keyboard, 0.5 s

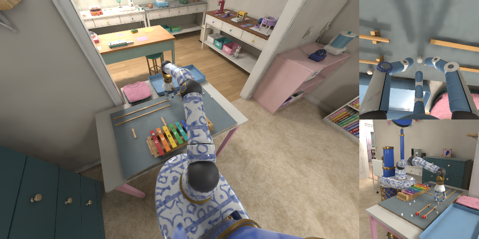R -80 664 718, 0 100 0, -99 0 -12, 30, tips 0 -23 146, 20 11 147, -20 11 147. Base. Camera 720, 0 80 60, 100 0 0

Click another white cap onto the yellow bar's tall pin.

> f21 x1
